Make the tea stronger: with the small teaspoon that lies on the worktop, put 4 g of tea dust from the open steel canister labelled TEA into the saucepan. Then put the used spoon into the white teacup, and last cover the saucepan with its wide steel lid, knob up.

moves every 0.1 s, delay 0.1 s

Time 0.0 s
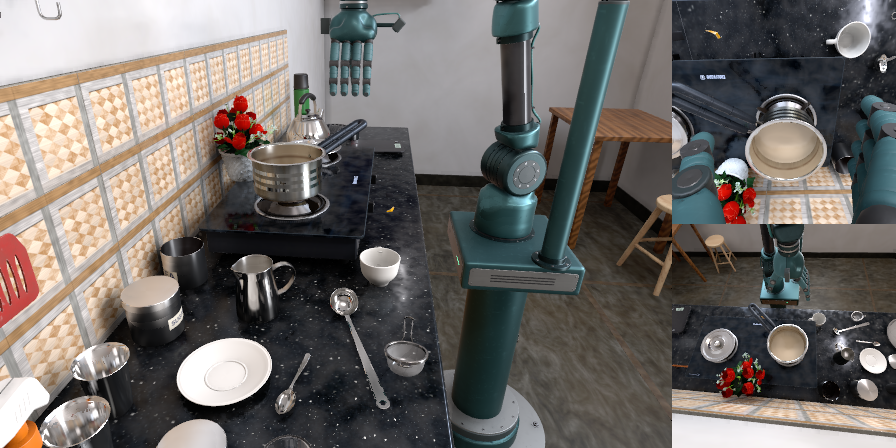C525 R509538508500600500488500401126t500424645i535574647m512574647r488574647l465574647

hold
Ri500503499l500503499
Ri500511495l500511495
Ri500520489l500520489
Ri500519489l500519489
Ri500516489l500516489
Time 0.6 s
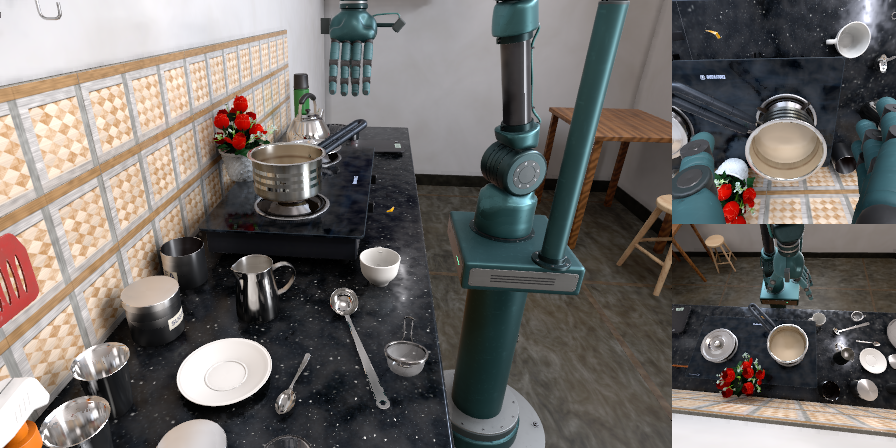C525 R509538508500600500488500401126t500424645i535591638m512574647r488574647l465591638

Ri500511491l500511491
Ri500507494l500507494
hold
hold
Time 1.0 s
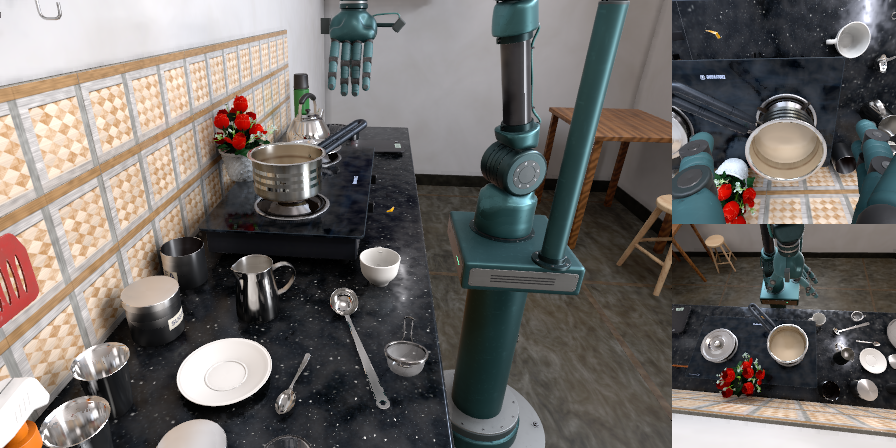C525 R509538508500600500488500401126t500424644i535602630m512574647r488574647l465602630

R499502496500498500500t500504500m500496500r500496500
R499504489500496500500t500507500m500493500r500493500
R497508477500492500500t500510500m500491500r500491500
R495513465500488500500t500510499m500490499r500490499
R494517455500484500500t500509499m500490499r500490499
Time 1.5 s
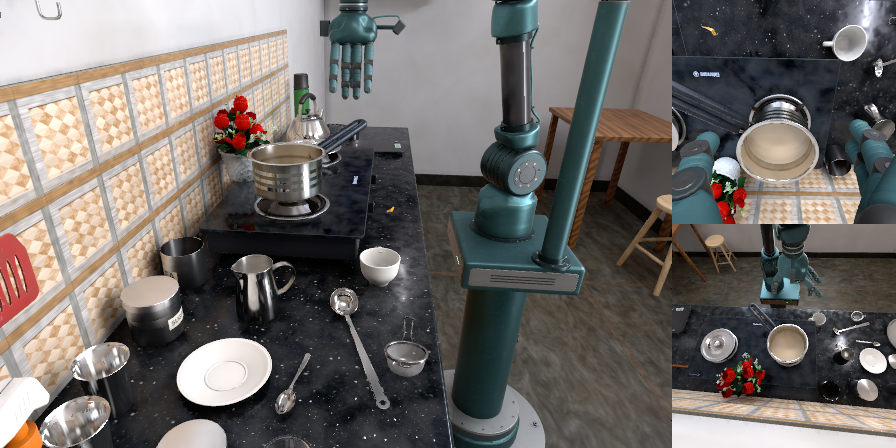C525 R508540501500600500497500400114t500432645i535602629m512565647r488565647l465602629

R494518450500482500500t500508500m500490500r500490500
R494518449500481500500t500507500m500490500r500490500
R493519449500481500500t500507499m500489500r500489500
R493519450499482500500t500507499m500488497r500488497
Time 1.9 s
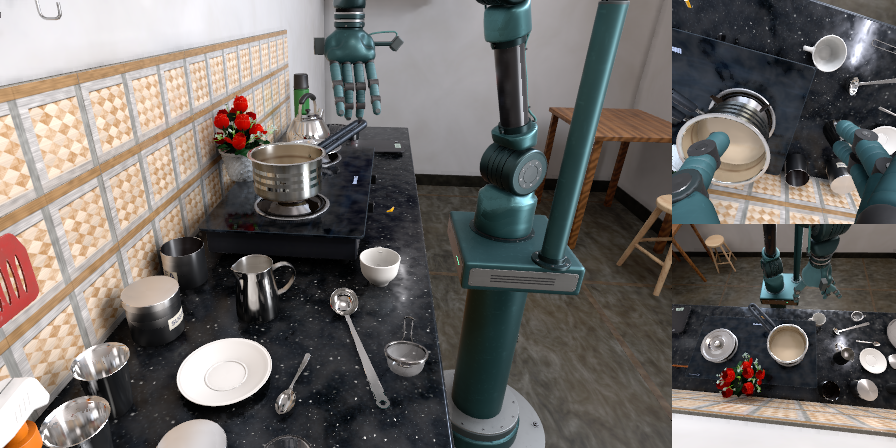C525 R506547483500600500520500402096t500440645i535602629m512554647r488554647l465602629

R493519451499482500500t500508499m500488493r500488493
R493520450499482500500t500509500m500489489r500489489
R493521452500483500500t500510499m500490487r500490487
R493523454500483500500t500510495m500491491r500491491
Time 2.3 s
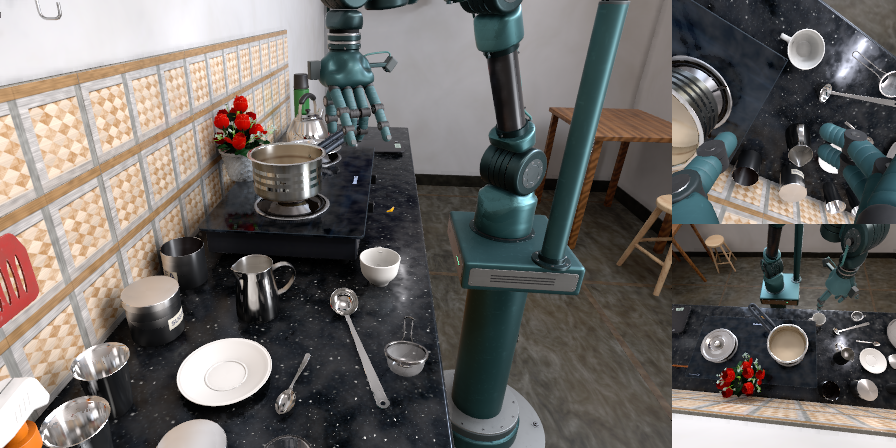C525 R503555462500600500545500411072t500447644i535602629m512537640r488537640l465602629

R492526454499483500500t500511491m500496495r500496495
R491528456499484500500t500510490m500497499r500497499
R491529457499484500500t500510488
R492531459499485501500t500509491
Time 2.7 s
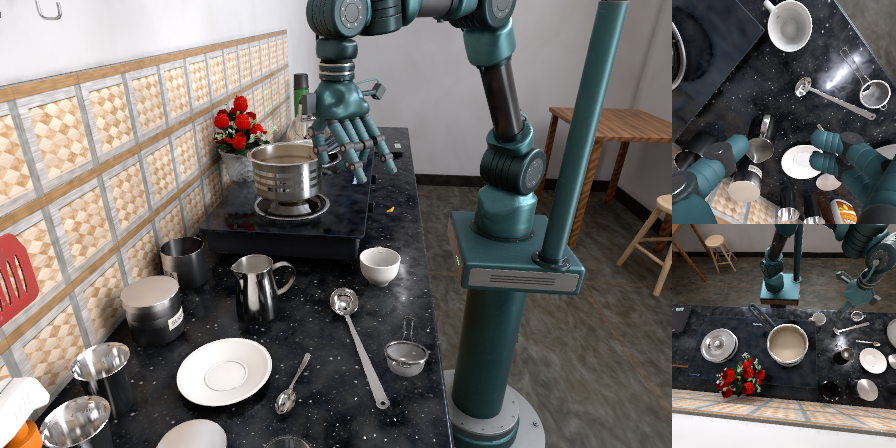C525 R500565442501600500565500424051t500460638i535602629m512530631r488530631l465602629

R491533460499485501500t500504499m500498499r500498499
R490535462500486500500t500503503i500497503m500494498r500494498l500497503
R489537463500487500500t500497500i500501500m500499500r500499500l500501500
R490539465499487500500t500501498m500501501r500501501
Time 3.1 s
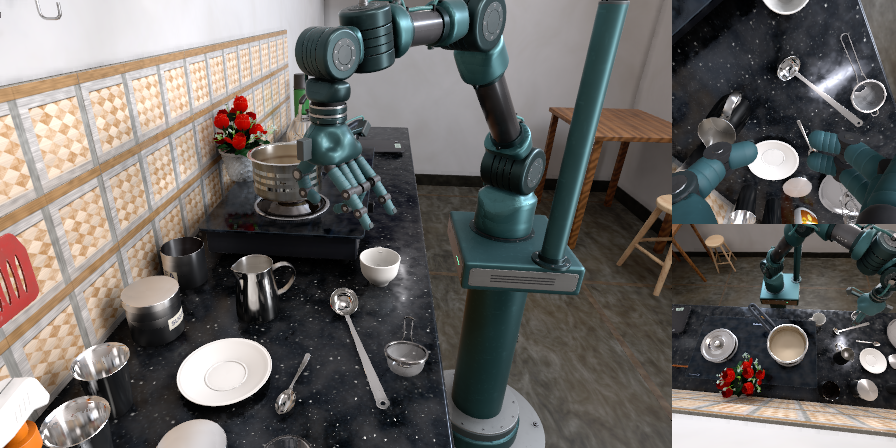C525 R495581424501600501582500442039t500468631i535601630m512525630r488525630l465601630

R490540465499487500500t500502497
R489541467500487500500i500499501m500498499r500498499l500499501
R489542466500487501500t500499499i500501499m500501500r500501500l500501499
R489542467499488501500t500501500
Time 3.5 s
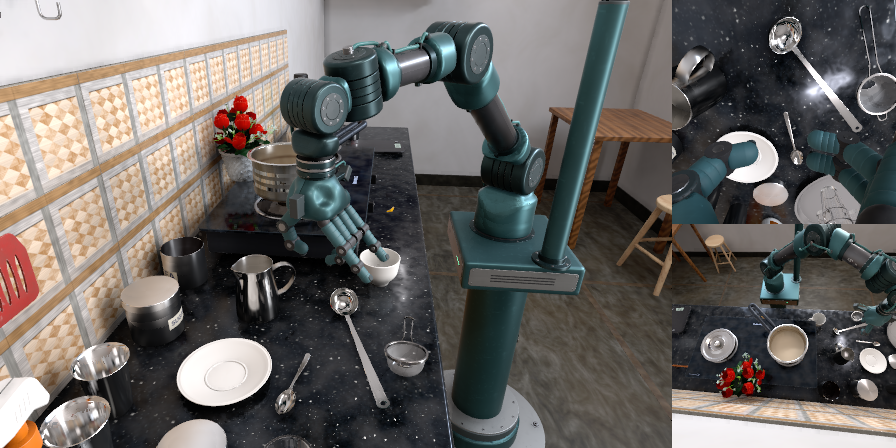C525 R491598409501600501591500459039t500469629i535601631m512526630r488526630l465601631

R490541469499489500500t500501500
R492539475500491500500
R495538482500493500500i500502498l500502498
R497533490499496501500
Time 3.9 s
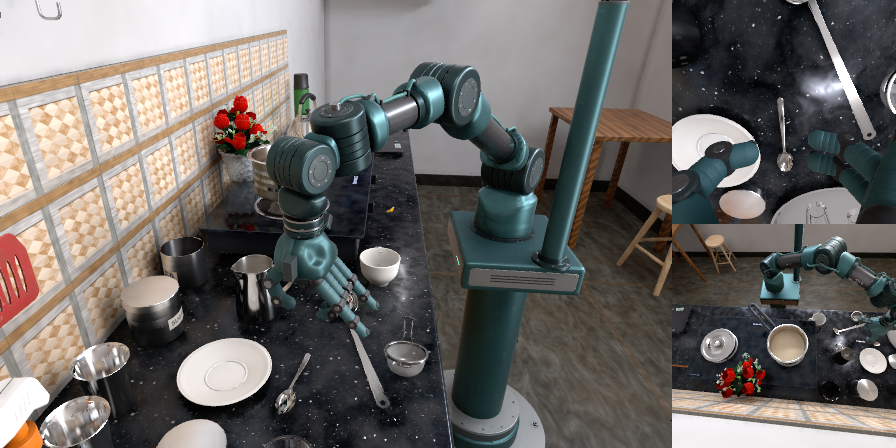C525 R488613398501600501596500472040t500469629i535601631m512528631r488528631l465601631

R498528496
R500520499
R500513500
R500507501
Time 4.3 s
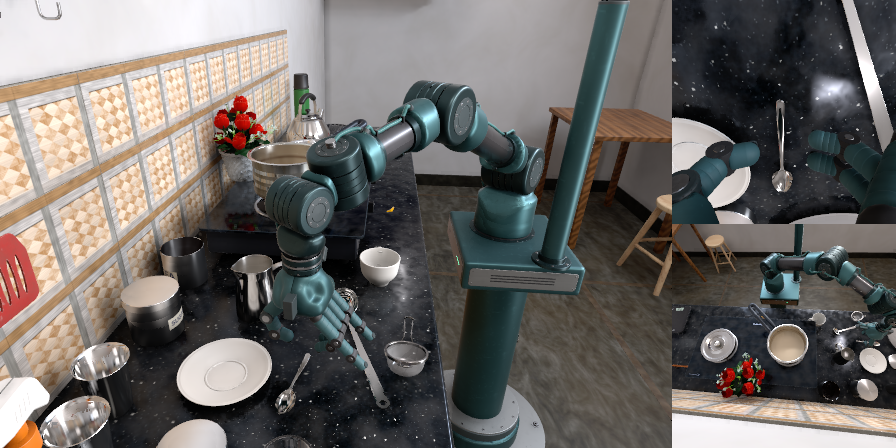C525 R487626395500600500597500475040t500470628i535601631m512528631r488528631l465601631

hold
hold
Rt500501500i500502498l500502498
R500501500t500504500m500496500r500496500
R500504500500500499500t500505500m500495500r500495500
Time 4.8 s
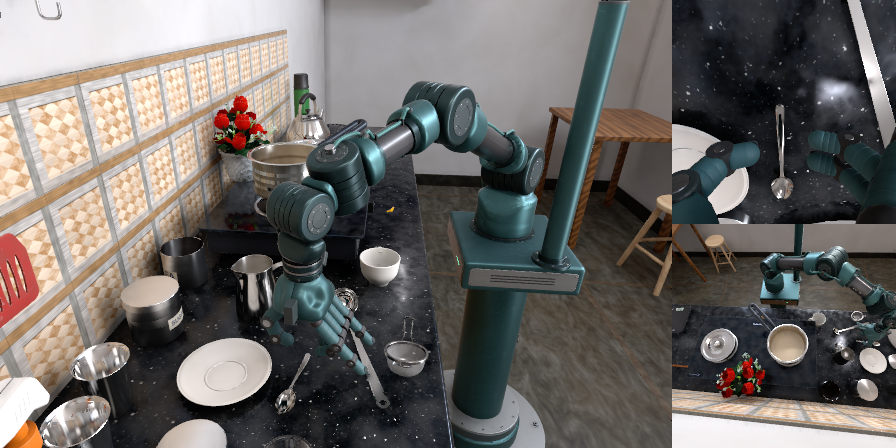C525 R487627395500600500597500475039t500470629i535601631m512528631r488528631l465601631

R499506500t500505500m500495500r500495500
R499506500500500499500m500495500r500495500
R499505500t500503500m500495500r500495500
R499506500500500499500t500503500
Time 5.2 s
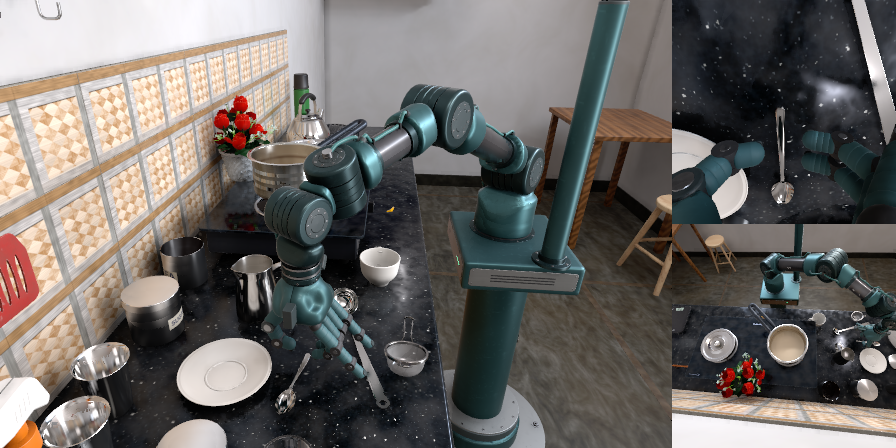C525 R487629395501600500597499475030t500474629i535600631m512522631r488522631l465600631

R499506500t500503499
R500506500499500499500t500504499
R500506500499500499500t500501498i500502498m500498499r500498499l500502498
R499506500t500501500m500499500r500499500
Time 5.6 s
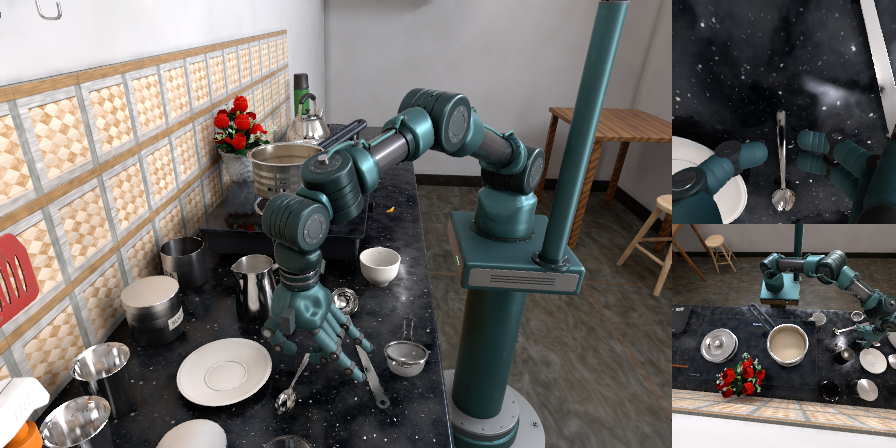C525 R486632395502600499597497475023t500477629i535600631m512519630r488519630l465600631

R500506500500500499500
R500506500t500501500i500504496m500501500r500501500l500504496
R500506500t500502500i500504496m500501500r500501500l500504496
R500506500
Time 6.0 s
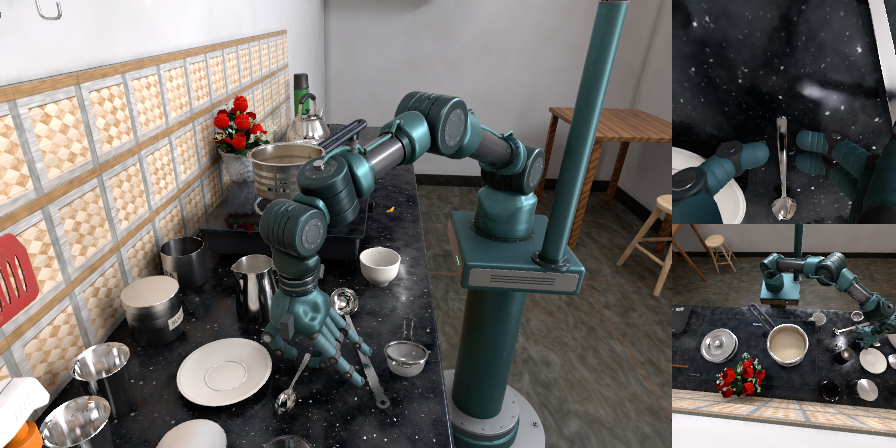C525 R486634395503600499597496475022t500478628i535600632m512518630r488518630l465600632

R500505500
R500505500
R500506500
R500506500i500502498
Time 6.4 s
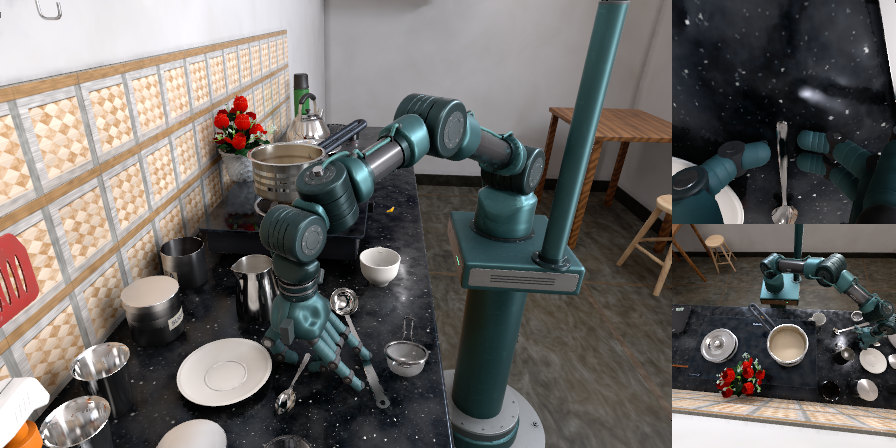C525 R486636395503600499597496475021t500479628i535600631m512519630r488519630l465600632

R500499500i500502498
R501499500i500502498
hold
Ri500502498
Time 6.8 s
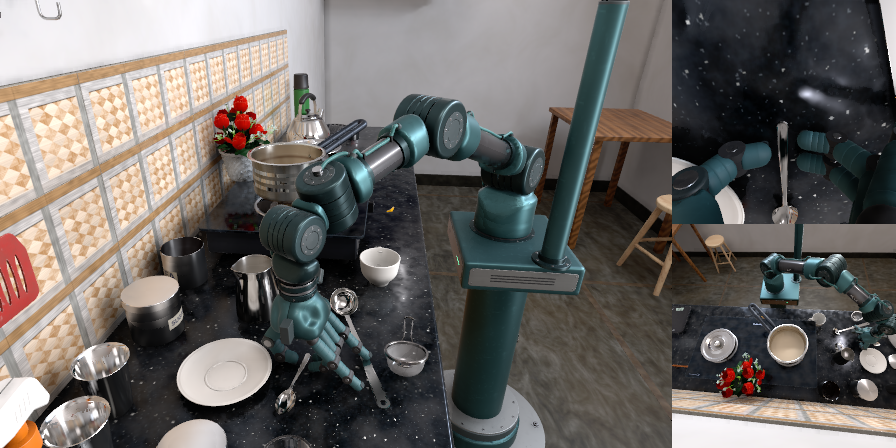C525 R486636396504600499597496475021t500479628i535600631m512519630r488519630l465600632

Ri500503498
hold
Rt500503500m500497500r500497500l500503498
Rt500505500m500495500r500495500
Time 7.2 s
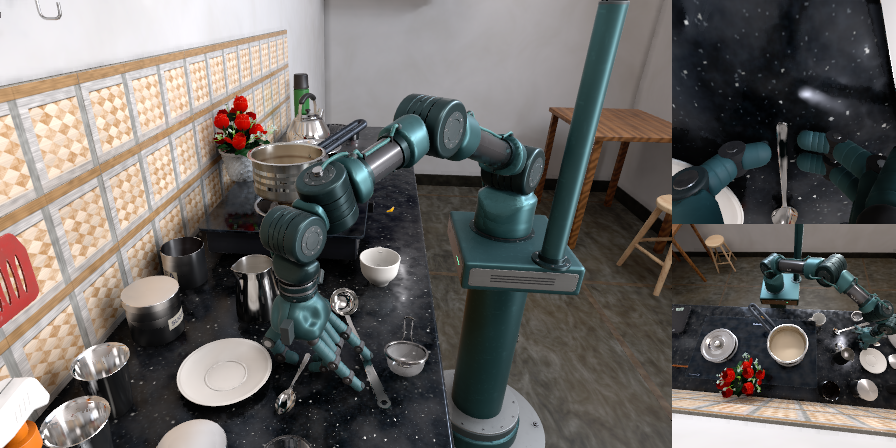C525 R486636396503600499597496475020t500480628i535602629m512518630r488518630l465600631

hold
Rt500504500m500495500r500495500
Rt500503500m500495500r500495500
Rt500503500m500495500r500495500
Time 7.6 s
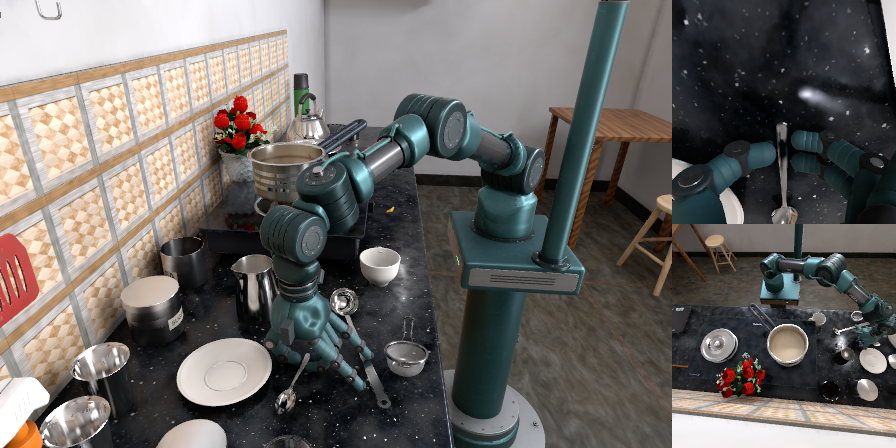C525 R486636396503600499597496475010t500484628i535603629m512512630r488512630l465602629

Rt500504500m500495500r500495500
Rt500504500m500495500r500495500
Rt500504500m500495500r500495500
Rt500502500m500499500r500499500
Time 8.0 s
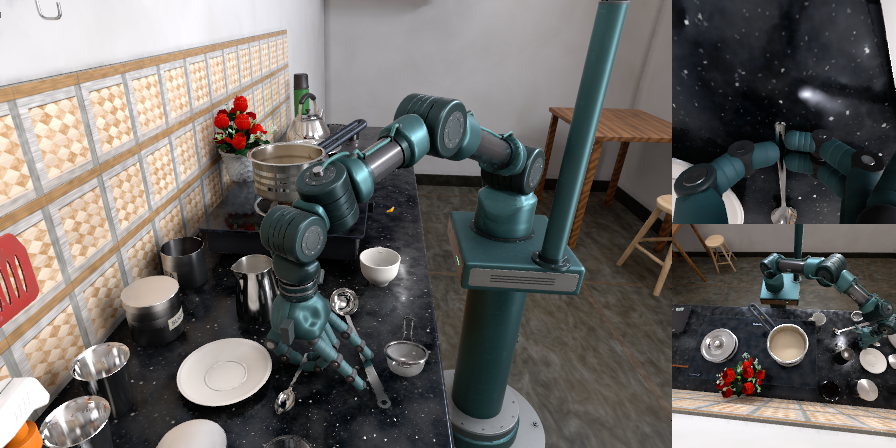C525 R486636396503600499597497475003t500486629i535603629m512507631r488507631l465602629

Rt500502498i500498501m500499499r500499499l500499501
Rt500503497i500494505m500498498r500498498l500494505
Ri500494505
Rt500504498i500494505m500496498r500497499l500494505
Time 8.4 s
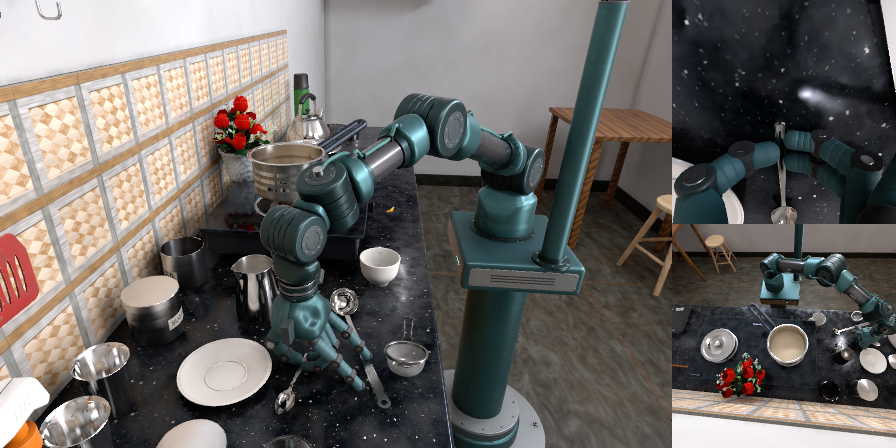C525 R486636396503600499597496475003t500487629i535599632m512508631r488507630l465598633

Ri500494505l500494505
Ri500494505l500493505
hold
R500500500
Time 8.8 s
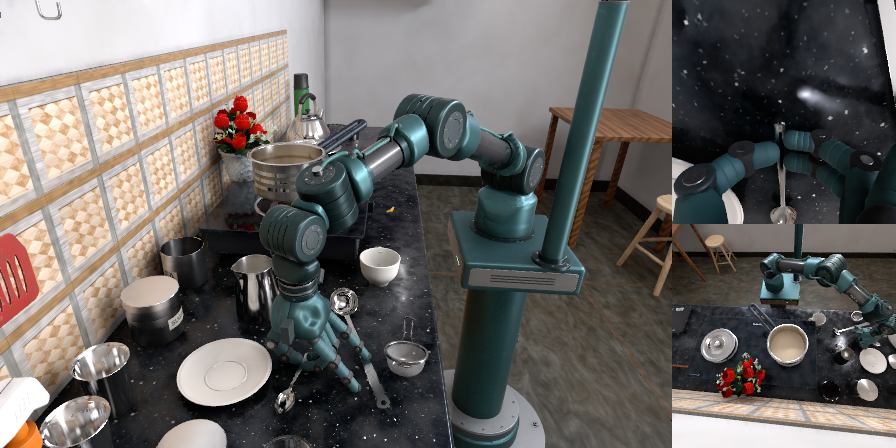C525 R486636395504600499597496475002t500487629i535598633m512507631r488507631l465593637

R500498501i500494505l500494504
R500497504
R502496509i500494505l500495503
R504496513i500496503
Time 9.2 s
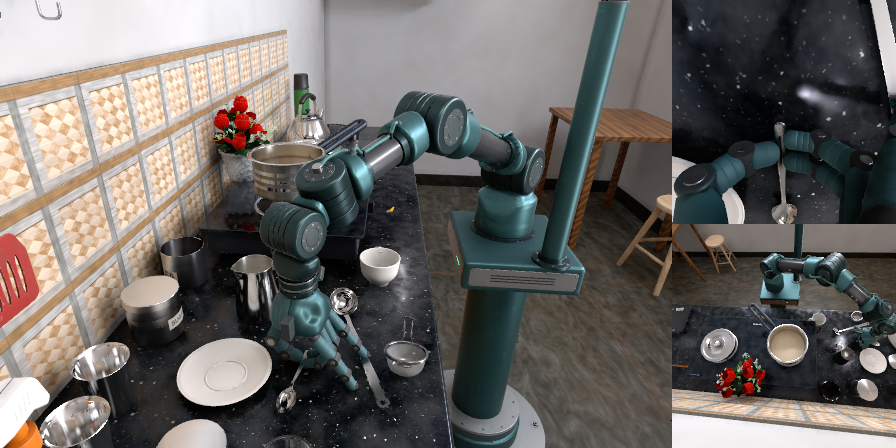C525 R486635397504600499597496475002t500487629i535594636m512507631r488507631l465588640

R506498517
R506500517l500497501
R505503515
R503505511l500497501
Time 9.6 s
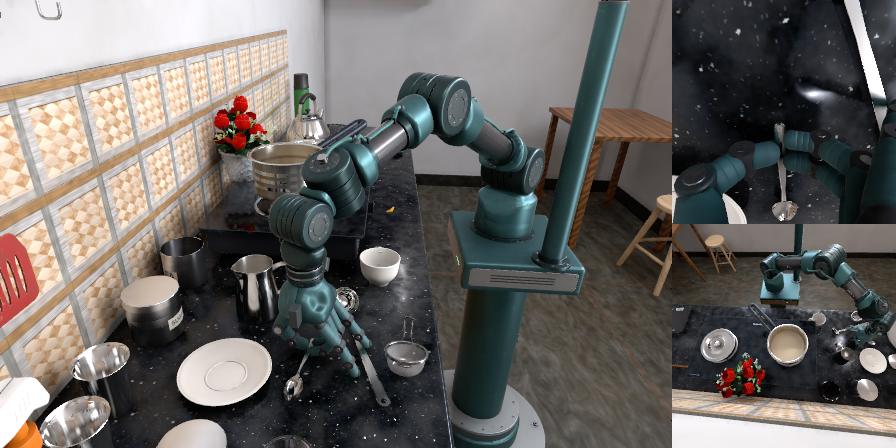C525 R489635404503600499597496475002t500487629i535591639m512507631r488507631l465584642

R502505507
R501505503
hold
hold
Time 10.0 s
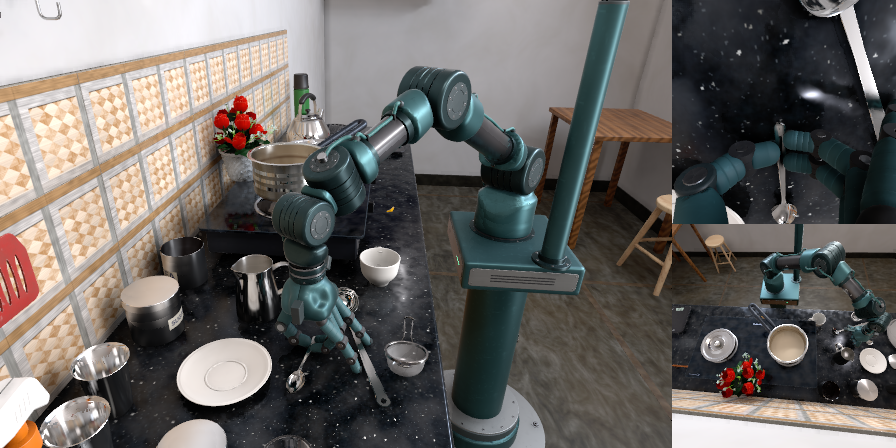C525 R489635406504600498597496475002t500487629i535591639m512507631r488507630l465586641

hold
hold
hold
hold
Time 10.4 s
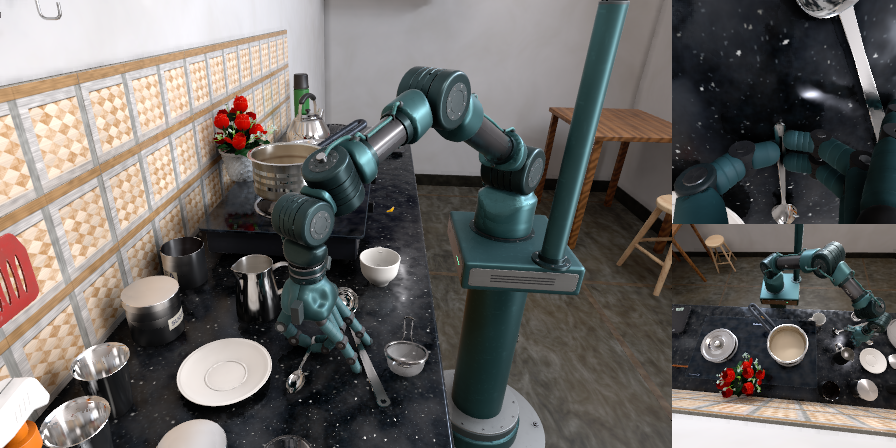C525 R489635406504600498597495475002t500487629i535591639m512507631r488507630l465586641

Rt500503498i500501499m500497498r500499500l500498502
Rt500502499m500498499l500499501
Rt500501500m500499500l500499500
Rt500499500i500501499m500501500r500501500l500501499
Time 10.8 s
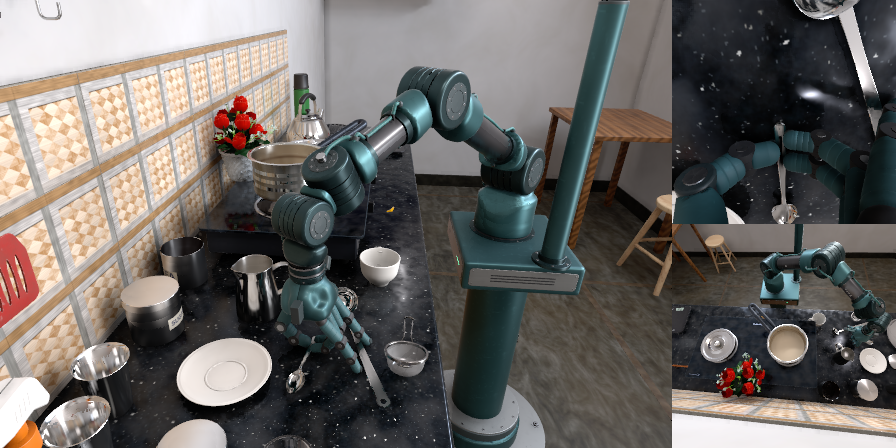C525 R489635406504600498597495475002t500487629i535590639m512507631r488507631l465586641

Rl500499500
Rt500499500m500502500r500501500
Rt500498500m500502500r500502500
Rt500496500i500502499m500504500r500504500
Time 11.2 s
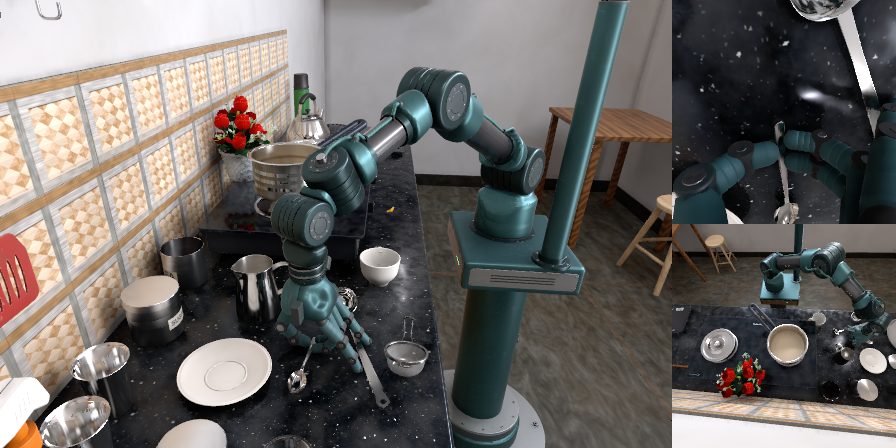C525 R489636406504600498597495475004t500486629i535590639m512509631r488508631l465587640

Rt500493500m500508500r500508500l500502499
Rt500492500i500507495m500510500r500510500l500510494
Rt500495499i500514489l500510493
Rm500504500l500509493
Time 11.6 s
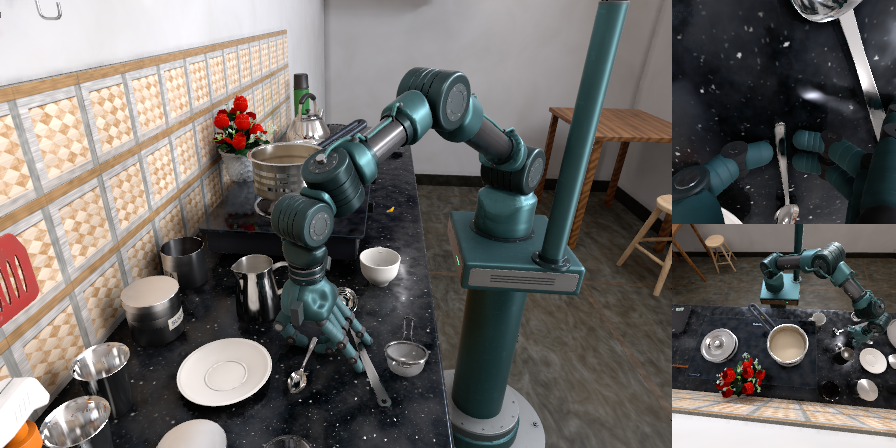C525 R489636406504600499597496475020t500480629i535596635m512518631r488517631l465595635

Rt500499500i500506495l500508494
Ri500503497
Ri500501499
hold
Ri500502498
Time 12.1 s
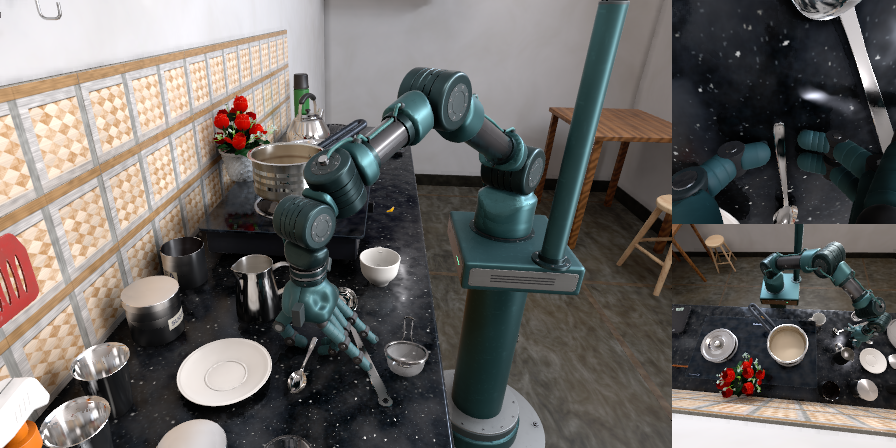C525 R489636406503600499597496475022t500479628i535601631m512519631r488519631l465603629

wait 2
R500498499i500503497
R499496497
R498494492500499500500
R497495487
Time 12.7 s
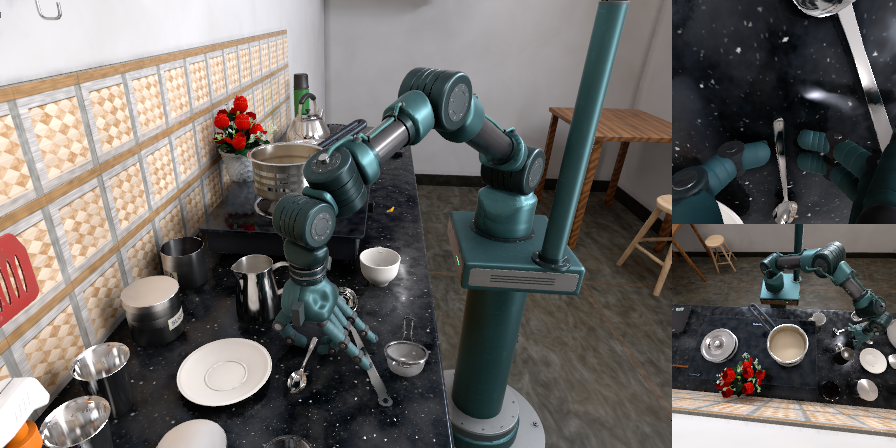C525 R489635404503600499597496476022t500479629i535601631m512519631r488519631l465603629

R496497483500499501500
R495500481500499501500
R497503484
R498505488500499500500
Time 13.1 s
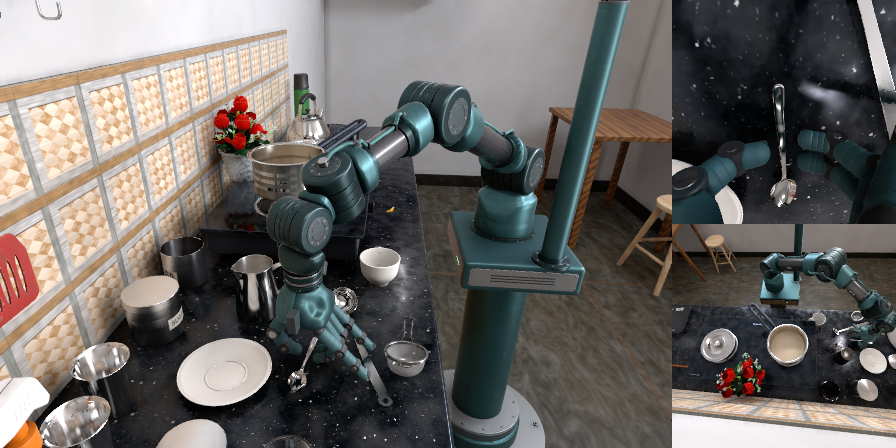C525 R487634398503600499597497477022t500479629i535601631m512519631r488519631l465603629

R498505493
R499505496
hold
Ri500502498
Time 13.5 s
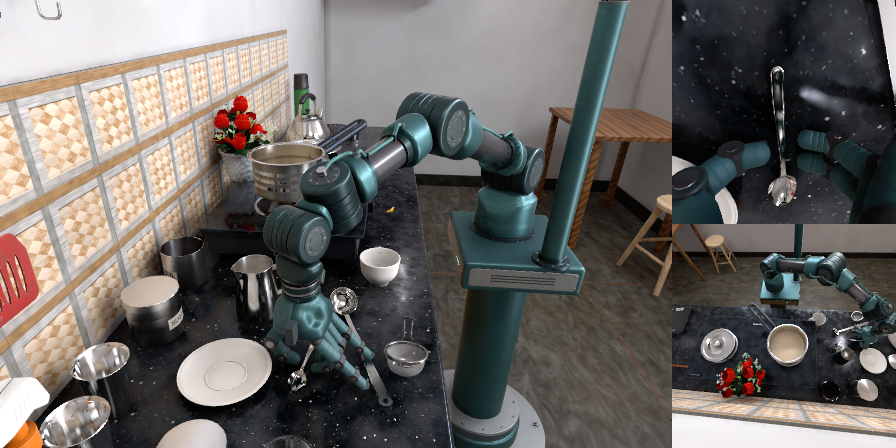C525 R487636395503600499597497478022t500479629i535601631m512519631r488519631l465603629

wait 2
Rt500504500m500496500r500496500
Rt500505500m500495500r500495500
Rt500505500m500495500r500495500
Rt500504500m500494500r500495500
Rt500504500m500495500r500495500
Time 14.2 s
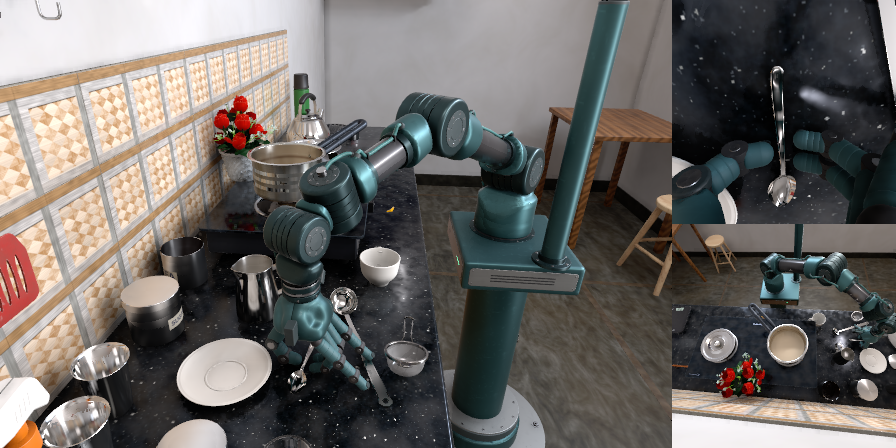C525 R487636395503600499597497478014t500483629i535601631m512514631r488514631l465603629

Rm500494500r500495500
Rt500504500m500494500r500495500
Rt500504500m500494500r500495500
Rt500505499r500495499
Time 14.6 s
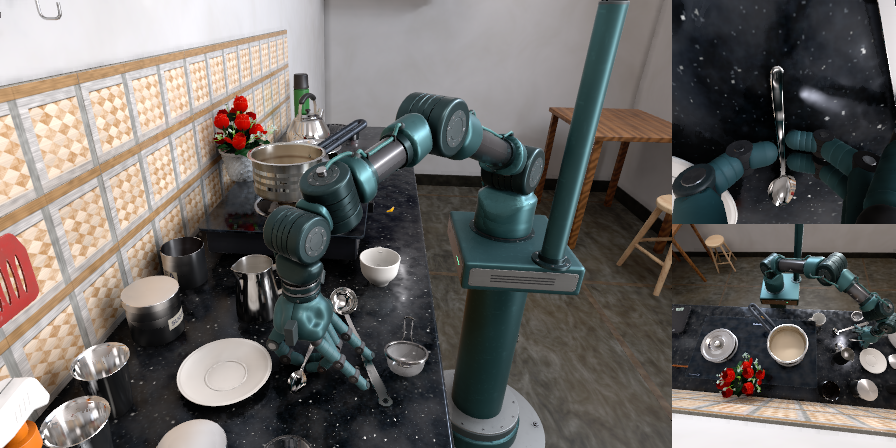C525 R487636395503600499597497478004t500486629i535601631m512508631r488508631l465603629

R500501500t500501498i500501499m500499498r500499499l500499501
Rt500503497i500498501m500498497r500499498l500496504
Rt500502497i500495504l500494505
Rt500504498i500494505m500496499r500497499l500493506
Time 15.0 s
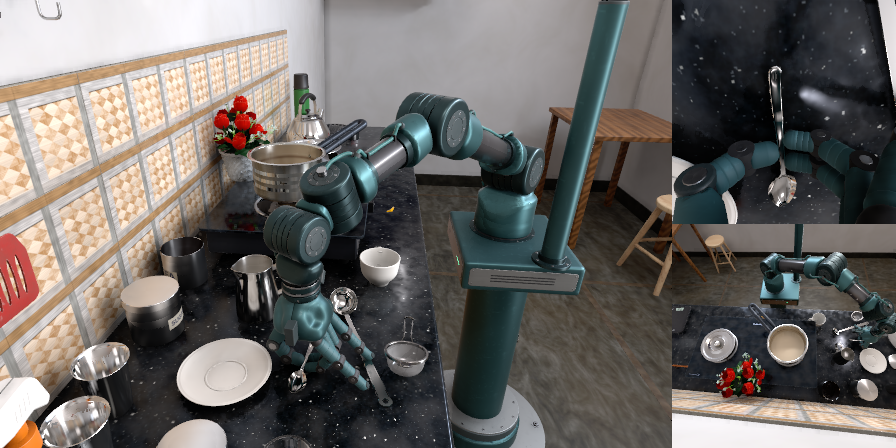C525 R487636395503600499597497478003t500486628i535599632m512507630r488508630l465600631

R499501500500500501500i500494505l500494505
R499501500i500494505l500494505
hold
hold
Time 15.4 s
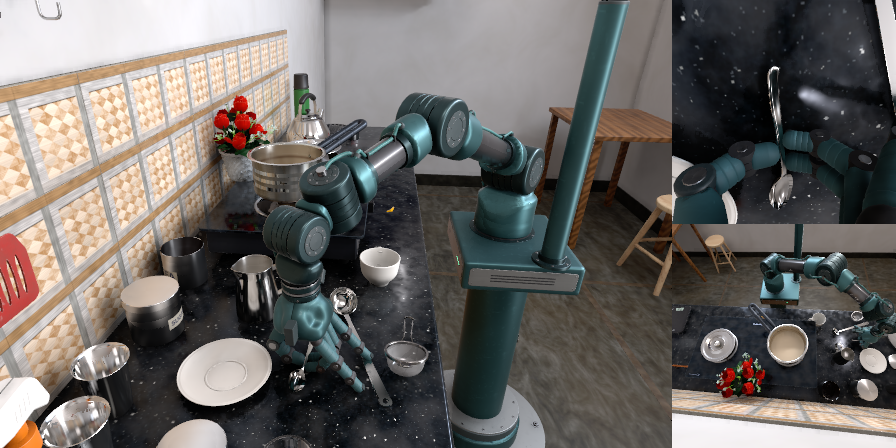C525 R487636395503600499597497477001t500487628i535598633m512506631r488507631l465594636

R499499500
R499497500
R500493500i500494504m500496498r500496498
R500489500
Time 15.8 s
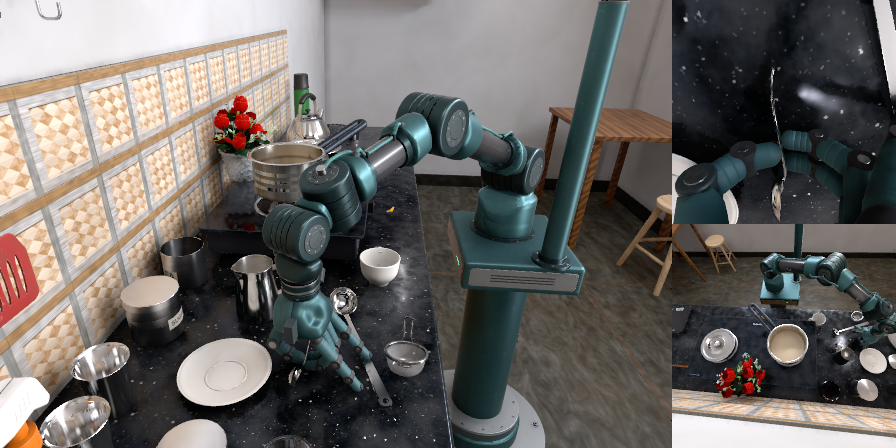C525 R487635395503600499597497477000t500488628i535595636m512505631r488506631l465592638

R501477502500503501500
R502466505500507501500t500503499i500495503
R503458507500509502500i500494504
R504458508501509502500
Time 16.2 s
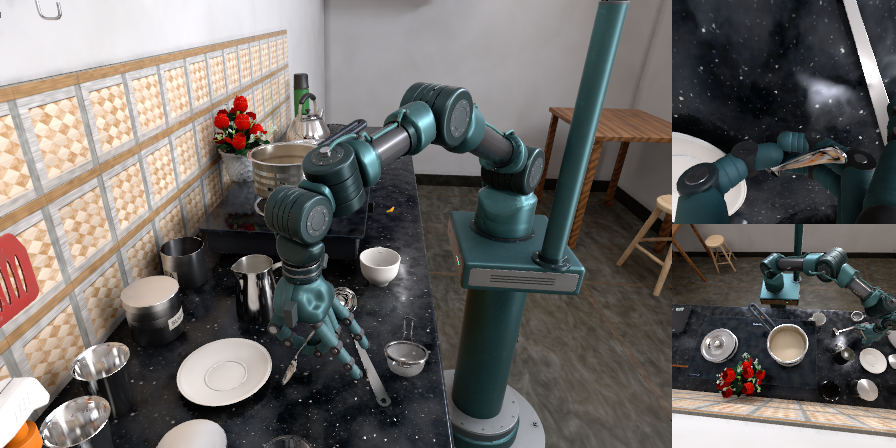C525 R487626396502600499596498473000t500490627i535590639m512502630r488504629l465592638

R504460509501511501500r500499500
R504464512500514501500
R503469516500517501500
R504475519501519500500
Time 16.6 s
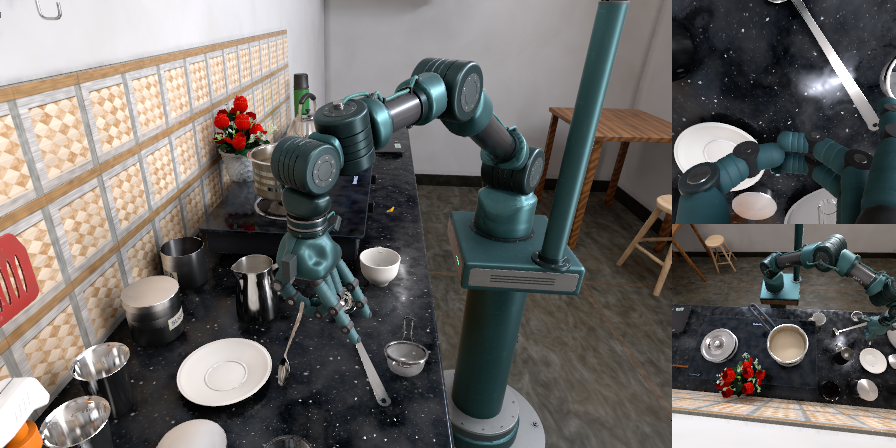C525 R489608401499600499589501455000t500491627i535585642m512502630r488503630l465592638

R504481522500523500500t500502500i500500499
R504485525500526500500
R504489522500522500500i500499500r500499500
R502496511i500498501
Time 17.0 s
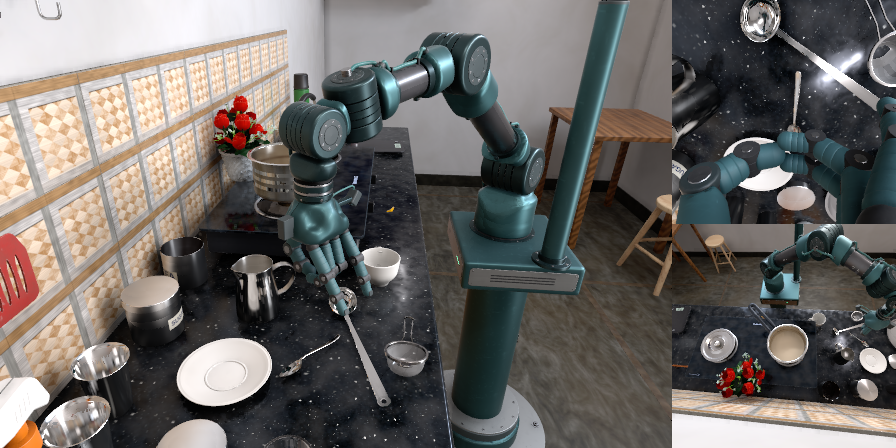C525 R491600410499600500569501427000t500491627i535584642m512503630r488503630l465592638

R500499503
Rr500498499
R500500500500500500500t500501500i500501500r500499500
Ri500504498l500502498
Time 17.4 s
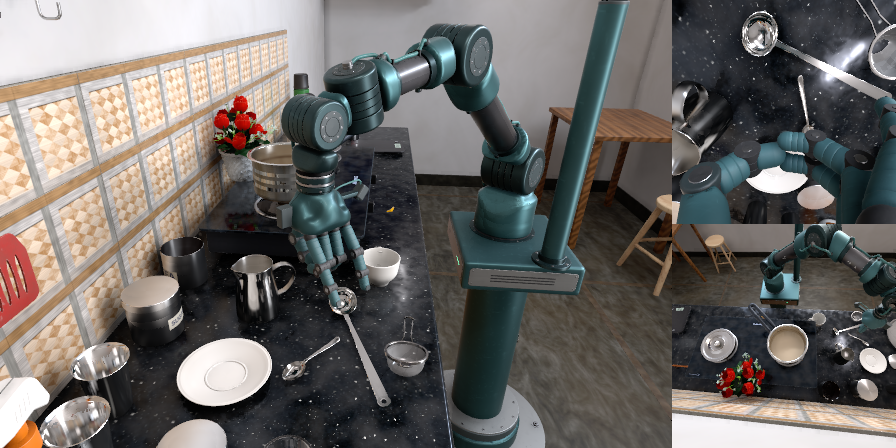C525 R491599412499600500565501424000t500491628i535584642m512503630r488503630l465591638

Ri500505497l500503498
R500501499t500500499i500505497m500501500r500500499
R500505498500499500500t500496500i500507495m500505501r500505500l500505496
R499511495500498500500t500490502i500512492m500510501r500510500l500506495
R499519491500497499500t500488501i500512491m500515501r500515501l500507494
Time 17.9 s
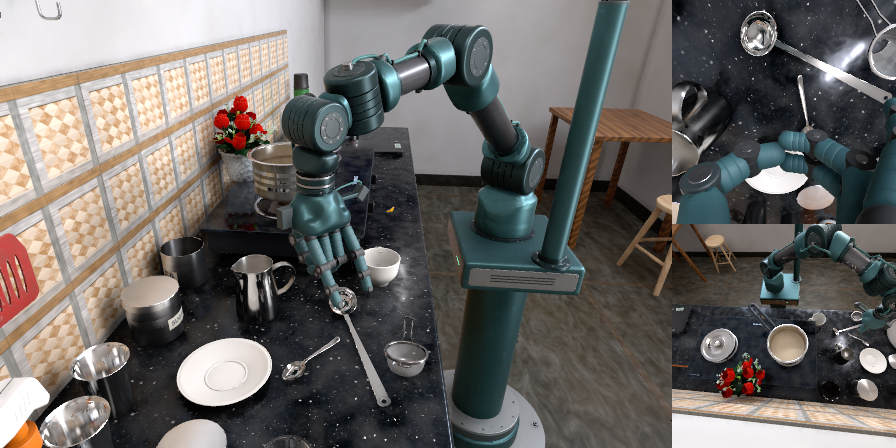C525 R491601412499600500566501424000t500490628i535591638m512505630r488505630l465595635

R499526487500496499500t500490501i500509493m500512500l500508493
R498530485499495499500l500504496
R498531485499495499500i500504496l500503497
R498531485500495500500t500498500i500503497l500503497
